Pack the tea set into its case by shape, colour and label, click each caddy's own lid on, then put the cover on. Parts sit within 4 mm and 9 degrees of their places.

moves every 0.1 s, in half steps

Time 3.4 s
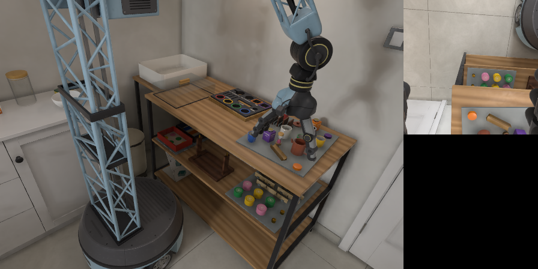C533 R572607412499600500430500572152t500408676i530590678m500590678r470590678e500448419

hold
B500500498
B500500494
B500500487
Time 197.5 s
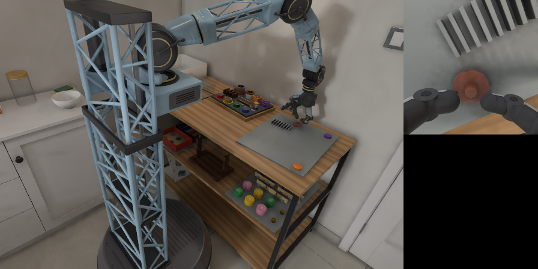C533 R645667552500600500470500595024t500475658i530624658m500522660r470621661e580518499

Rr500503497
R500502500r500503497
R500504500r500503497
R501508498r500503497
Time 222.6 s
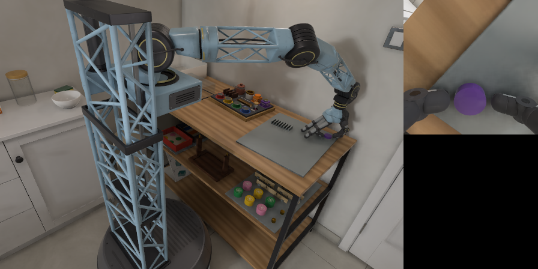C533 R678675526500600500400500505048t500463658i530624657m500534660r470625657e590550476

hold
R499500502m500500501
hold
Rm500501501
Rt500501500m500499501
Rt500505500m500495500
Rt500508500m500492500
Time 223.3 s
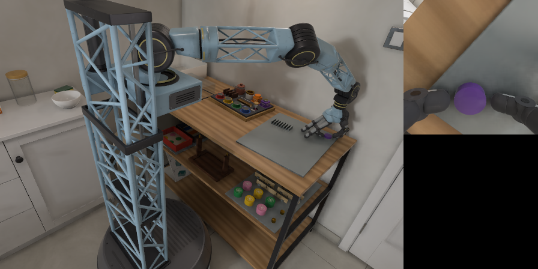C533 R678675526500600500400500505045t500464658i530624657m500533660r470625657e590550476

Rt500510500m500495500
Rt500505500m500495500
Rt500499500m500499500
Rt500499499i500498502m500495498r500498501
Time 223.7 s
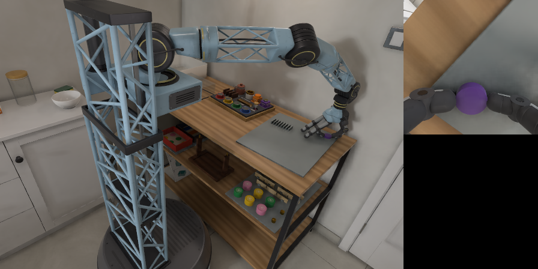C533 R678675526500600500400500505035t500470658i530624657m500528660r470625657e590550476

Rt500502498i500495504m500493497r500494505
R500496500t500504498i500493506m500492497r500493506
R497472503t500505498i500492506r500492506
R494442508i500492506m500493498r500492506
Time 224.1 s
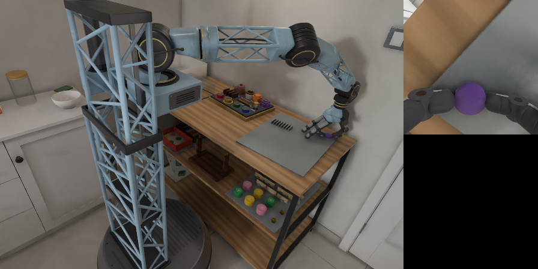C533 R677674527500600500400500505033t500470658i530618662m500526659r470618663e590549476

R479412524i500492506r500492506
R460400544i500492505r500492505
R439412569i500492505r500492505
R423434584i500492505r500492505
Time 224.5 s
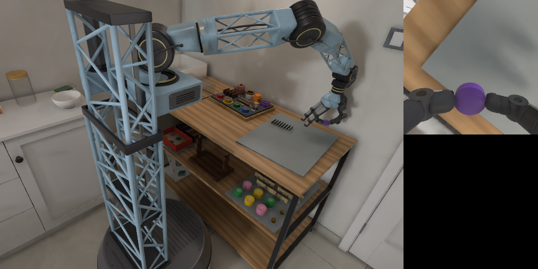C533 R670656534501600500400501505033t500470657i530608669m500526659r470607670e588530476

R413462596i500492504r500492505
R409478601i500492504r500492504e484452544
R406490601i500493504r500495502
R406496601
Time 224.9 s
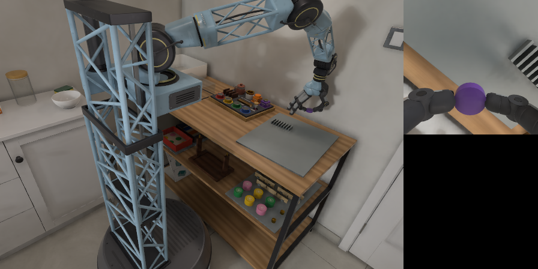C533 R652651553501600500400501505033t500470657i530599674m500526659r470598675e583519484

R407498602t500505499i500496502r500496501
R407500602
R409500601
R406500598500500503500
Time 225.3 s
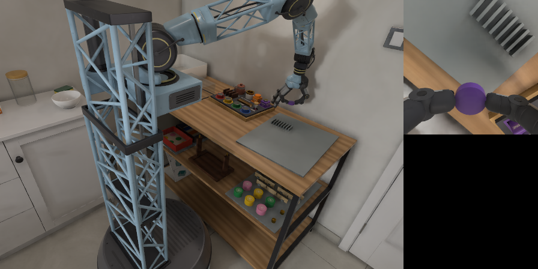C533 R633651573501600500400501505033t500470658i530595676m500526660r470594676e579513497

R407498600e476490561
R408500598e475494563
R415508590e475500563
R426516581e478508560
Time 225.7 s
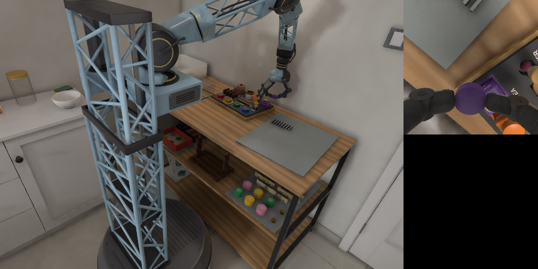C533 R615651592500600500400500505033t500470658i530595676m500526660r470594676e573512511

R450528555
R474536528
R494526508
hold
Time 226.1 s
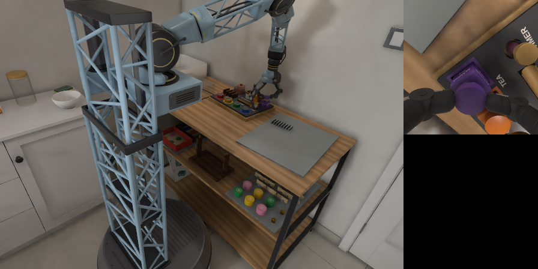C533 R608657600500600499400500505033t500470658i530595676m500526660r470594676e571515517

hold
hold
R500500500
R499502502501500498500
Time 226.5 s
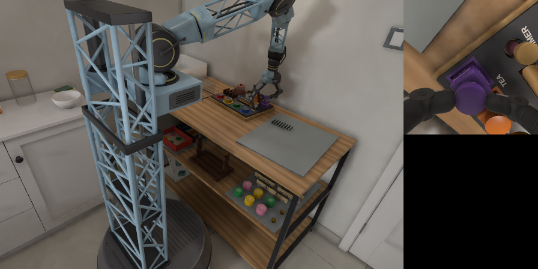C533 R608657600500600500400500505033t500470658i530595676m500526660r470594676e572515517

R497506500
R497510500503500497500
R500512500
R500512500
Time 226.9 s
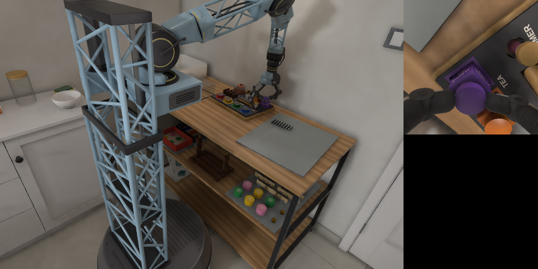C533 R607659600501600501400501505033t500470658i530595676m500526660r470594676e571515518

R500514500
R500512500
R501512498
hold
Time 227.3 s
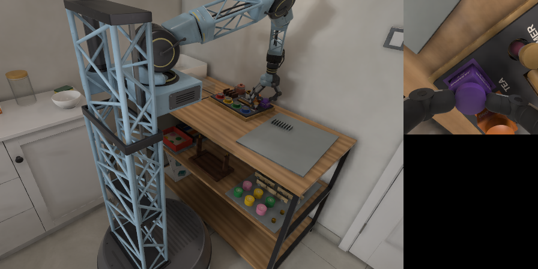C533 R607662600501600501400501505033t500470658i530595676m500526659r470594676e572517518

hold
R500502500
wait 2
Rt500503499m500495499
Rt500501500m500499500
Rt500499500m500501500
hold
Rt500499500m500501500
R500500500t500498500m500501500
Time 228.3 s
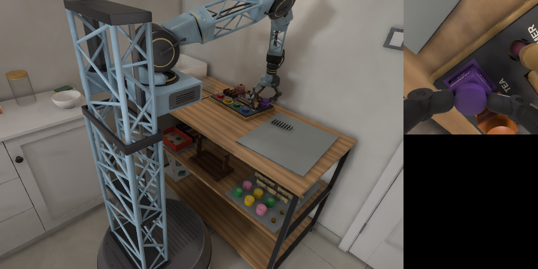C533 R607662600501600501400501505036t500469658i530595676m500528659r470594676e572518518

Rt500495500i500504498m500505500r500504498
Rt500495500m500505500
Rt500497500m500505500
Rt500499500m500504501
R500496500
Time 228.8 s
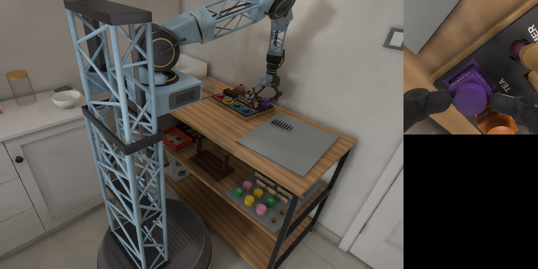C533 R607662600501600501400501505045t500465658i530598674m500533659r470598674e572517518

R500484500
R498474499i500502499m500500501r500502499
R496472499499500502500i500512493m500498500r500512494
R494482500497500503500i500515491r500520488
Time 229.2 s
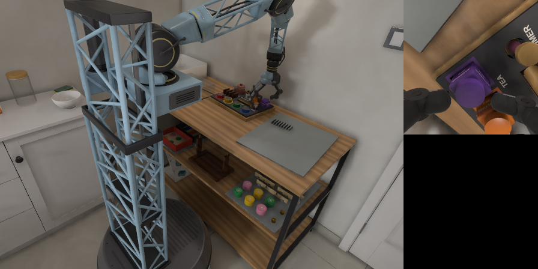C533 R607658600501600501400501505046t500465658i530602672m500534660r470601673e571515517

R496492502i500515491r500518489
Ri500511493r500512491
Ri500509493r500509493
Ri500508493
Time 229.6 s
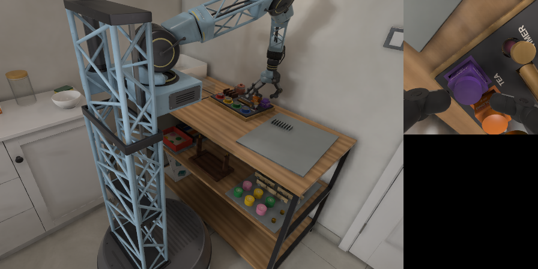C533 R607657600500600500400500505045t500465658i530618662m500533660r470620660e571514518

Rt500499500i500507495m500499500r500504497
Rt500503500m500495500
hold
Rt500504500m500495500
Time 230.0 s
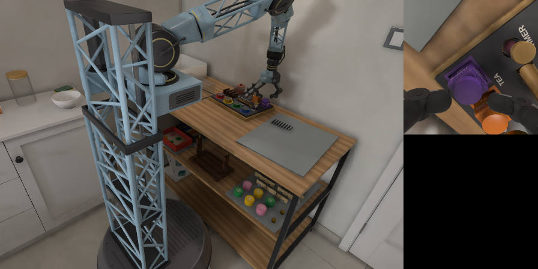C533 R607657600500600500400500505039t500466658i530625657m500529660r470624657e571514518

Rt500506500m500495500
Rm500495500
Rt500504500m500495500
Rt500503500m500495500
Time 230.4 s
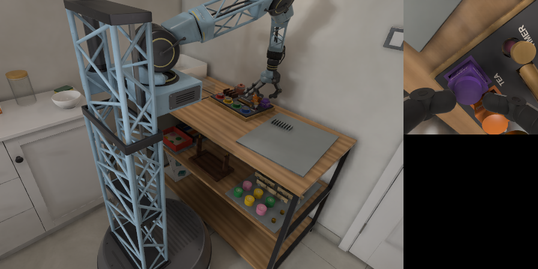C533 R607657600500600500400500505029t500471658i530625657m500523660r470624657e571514518

Rt500503500m500495500
Rt500504500m500495500
Rt500504500m500495500
Rt500504500m500495500
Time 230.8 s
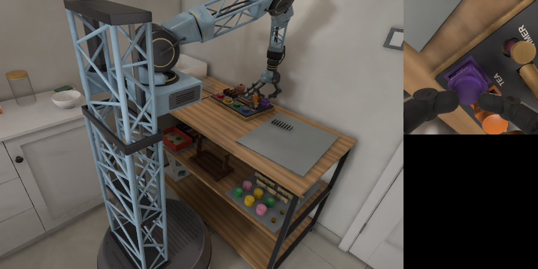C533 R607657600500600500400500505019t500475658i530625657m500517660r470624657e571514518

Rt500504500m500495500
Rt500505500m500495500
Rt500505499m500495500
Rt500505499m500495500
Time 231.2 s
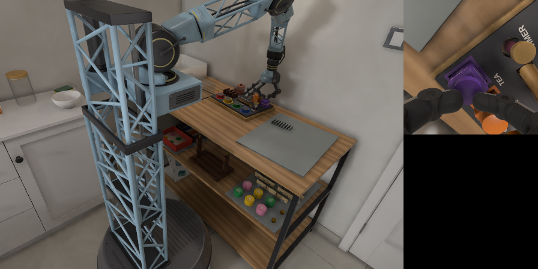C533 R607657600500600500400500505009t500480658i530625657m500512660r470624657e571514518

Rt500505500m500495500
Rt500505500
Rt500505500
Rt500505500
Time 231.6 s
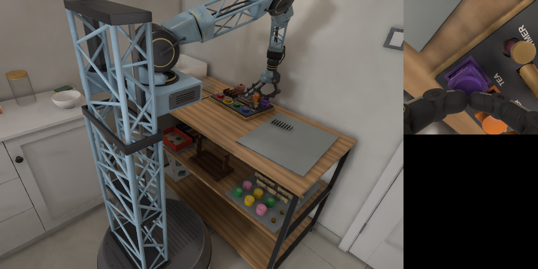C533 R607657600500600500400500505000t500485658i530625657m500507660r470624657e571514518

Rt500505500
R500504500t500505500
R500508500t500502498i500497502m500496498r500498502
R500512500i500494505r500495505
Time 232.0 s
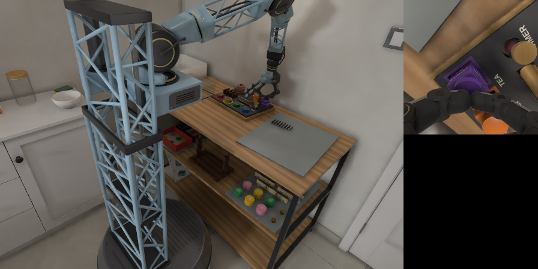C533 R607658600500600500400500505000t500488658i530623658m500508661r470624658e571515518

R500512500i500493506r500494505
R500514500t500502499i500494505m500495498
R500518500t500506497i500492506m500490495r500496503
R500522500t500509495i500492506m500485491r500492506
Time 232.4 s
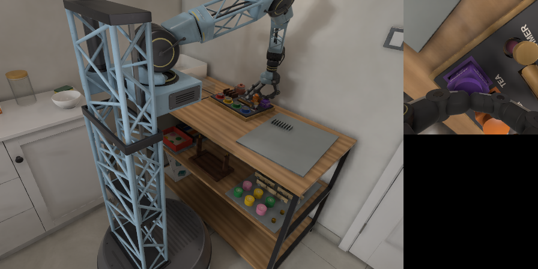C533 R607659600500600500400500505000t500488657i530614665m500506659r470617663e571516518

R498526499i500492505
R498528499i500492505m500486493r500492505
R497532497i500492505r500492505
R497536497i500492505r500492505
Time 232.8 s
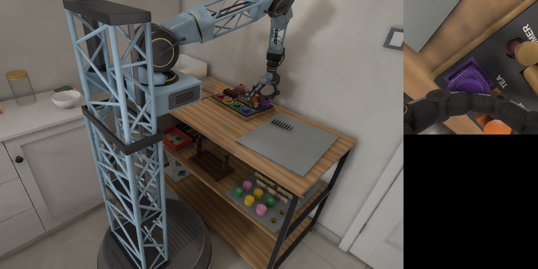C533 R607659600501600501400501505000t500489655i530605671m500506657r470607670e571516518

R497540497t500508498i500492504r500492505
R502502501500500500500r500493504
Ri500496502
Ri500496502
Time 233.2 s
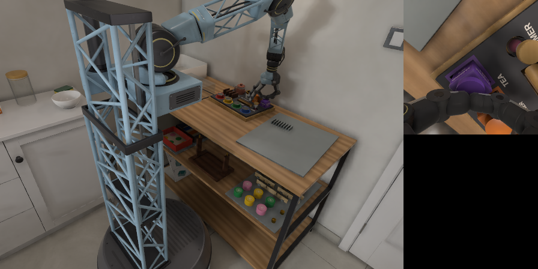C533 R607659600501600501400501505000t500489656i530598675m500506658r470599675e571515518

Rr500498501
hold
hold
R492490509r500499500
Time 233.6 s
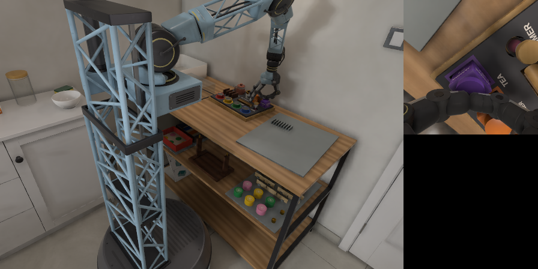C533 R607659600501600501400501505000t500488656i530595676m500506658r470598675e571516518

R483474520r500499500
R465474547r500499500
R454486563r500497501
R455504562
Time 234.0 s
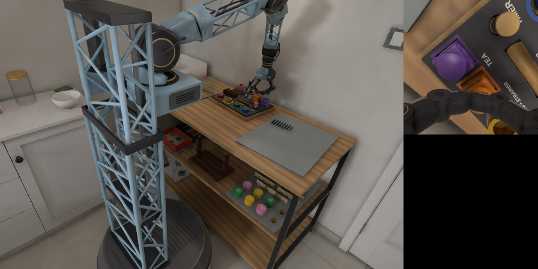C533 R600655610501600501400501505000t500489657i530595676m500506659r470595676e568514523

R471510543
R484508518
hold
R500502500t500506496i500496501m500488493r500496502
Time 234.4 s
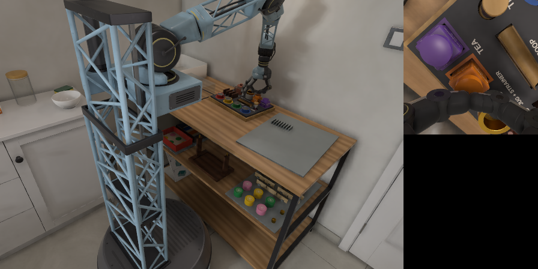C533 R597656614501600501400501505000t500489657i530595676m500506659r470594676e566515528

Rt500502498i500492503m500494497r500491504
Rt500499500i500495502m500499500r500495502
Ri500507497m500500499r500507497
Rt500500499i500514494r500515493
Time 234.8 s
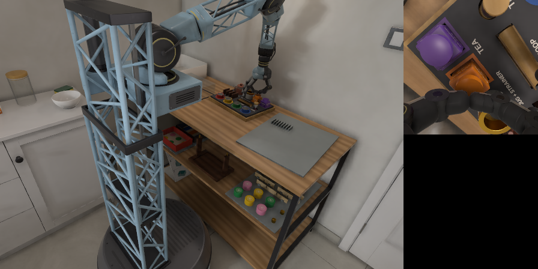C533 R597656614501600501400501505000t500487657i530593677m500507660r470593677e566516528

R498500499499500502500i500515493r500516492
R497502497i500511494r500511494
R497508497499500502500i500507496r500507496
R498512499i500505497r500505497
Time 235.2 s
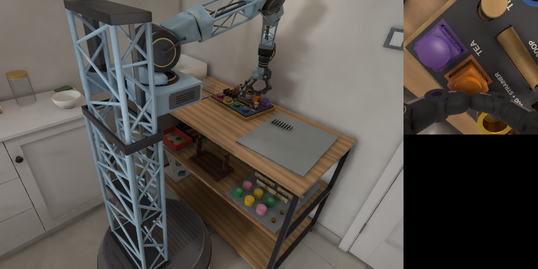C533 R597657613500600500400500505000t500487657i530607670m500507659r470607670e566516528

R498512499
R500512500t500501500i500502498
R498512499t500502500i500503498m500496499r500502498
R500518500t500506498i500501500m500490496r500500499
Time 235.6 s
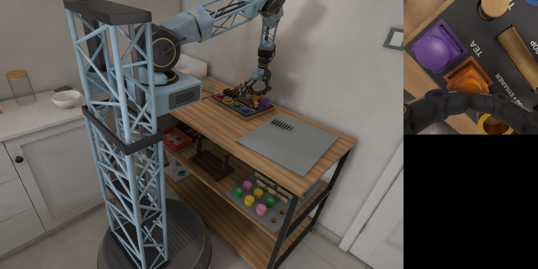C533 R597658613500600500400500505000t500487656i530611668m500507658r470610668e566517528

R500522500t500509496i500495503m500486492r500495503
R497526500i500492505r500494504
R496530499m500487494r500494504
R496532499i500493504r500492504
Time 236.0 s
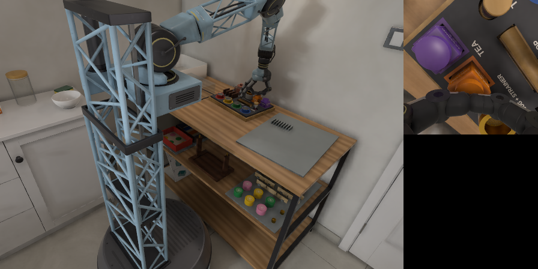C533 R597659613501600501400501505000t500488654i530604672m500506656r470604672e566518529

R496534499t500508498i500494503m500487495r500492504
R496540499r500493504
R502502501500500500500t500508499i500496502
Ri500496502
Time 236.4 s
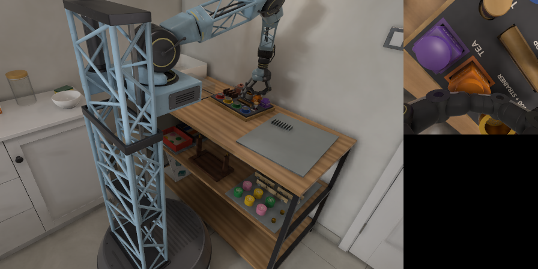C533 R597659614501600501400501505000t500489656i530598675m500506658r470596676e566518529

hold
Rm500486493r500499500
R499508502t500508496
Ri500499500
R499502502
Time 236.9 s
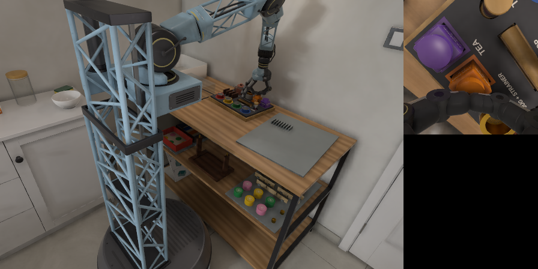C533 R597659614501600501400501505000t500489656i530595676m500506658r470594676e566517529

R499486502
R499466502
R500442500
R500436497
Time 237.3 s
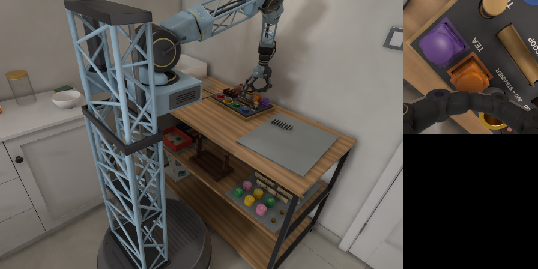C533 R597653614501600501400501505000t500488657i530594676m500506659r470595676e565513527

R500444500
R500462500
R500480500
hold
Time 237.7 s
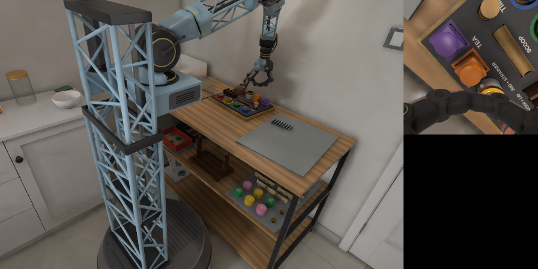C533 R597644614501600501400501505000t500488657i530595676m500506659r470595676e564508525

Rt500506497i500495502m500490494r500495502
Rt500502499i500491503m500496498r500491503
Rt500499500i500495502m500499500r500495502
Rt500495504m500505505
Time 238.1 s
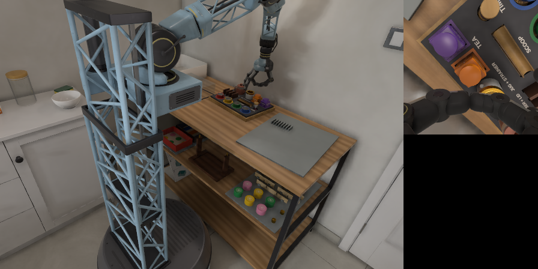C533 R597644614501600501400501505000t500488657i530588679m500507659r470588679e564508525

Rt500476517i500502500m500525517r500501500
Rt500446523m500558522r500502499
Rt500431515m500568514r500502500
Rt500444504
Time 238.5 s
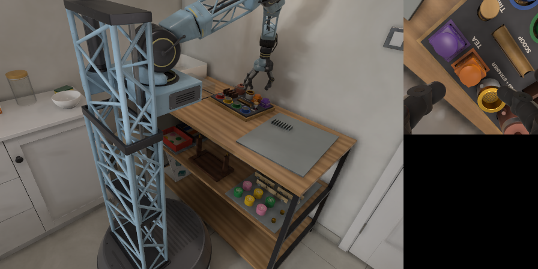C533 R597644614501600501400501505093t500442681i530590678m500559683r470590678e564508525

Rm500528496
Rt500486496m500516496
Rt500493497
Rt500496498m500504499r500499500
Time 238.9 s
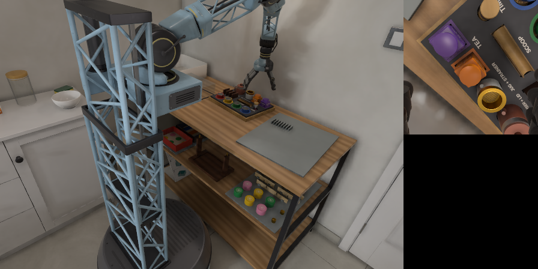C533 R597644614501600501400501505152t500410677i530590678m500589679r470591678e564508525

R490486502500502500500t500501499i500496500m500496500r500495500
R476466506500504500500t500506499i500493499m500492499r500492499
R450460512500508500500t500509499i500491499m500490499r500491499
R426472519500510500500t500510499i500490499m500491499r500491499
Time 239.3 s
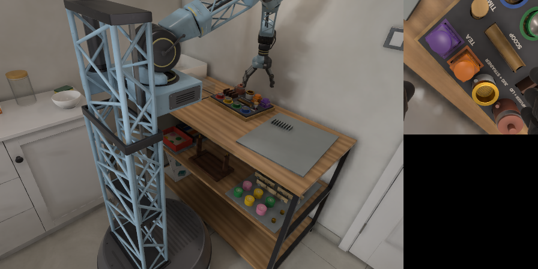C533 R593639615501600501400501508143t500415676i530582678m500581678r470582678e561503525

R410492523499512502500t500509500i500490500m500491500r500490500
R405498524499514502500t500508500i500490500m500490500r500490500
R407500523499516502500t500507500i500490500m500489500r500489500
R408498521500518500500t500506499i500489500m500489500r500489500
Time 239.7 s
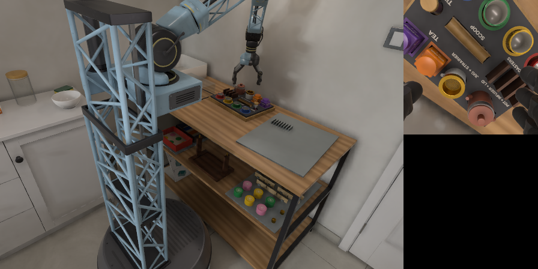C533 R575638619501600500402501518121t500425676i530570678m500569678r470569678e553496531

R407500523500518500500t500507499i500489500m500489500r500489500e461478530
R405498524499518502500t500508499i500489500m500489500r500489500e461480530
R407500523500518503500t500509500i500489500m500489500r500489500
R407500523500518503500t500509500i500488500m500488500r500489500
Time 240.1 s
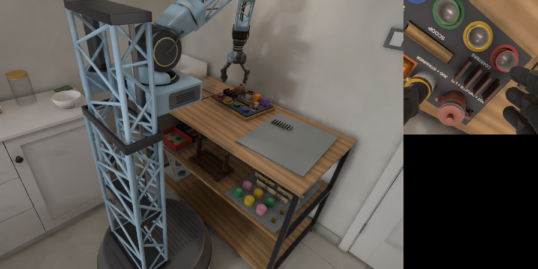C533 R556638623501600500405501530099t500433676i530556678m500555678r470556678e545492538

R405500522500518500500t500510500i500488500m500488500r500488500
R407500523500520500500t500510500i500488500m500488500r500488500
R405500524500520500500t500510500i500489500m500489500r500488500
R408498521499520502500t500510500i500489500m500489500r500489500
